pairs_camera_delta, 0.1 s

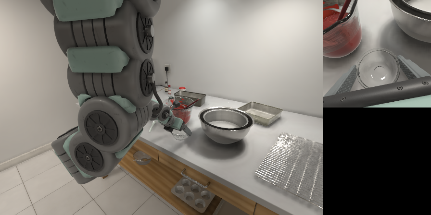R 100 122 873, 45 44 78, 79 20 -58, 100. Base. Camera 1391, -5 -92 -40

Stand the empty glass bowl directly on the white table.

position x=+1 y=+0 z=+0 rotation rx=+0.0 ry=+0.0 rz=+0.1 grip=+10 | base forward=+0 left=+0 turn_left=+0.0
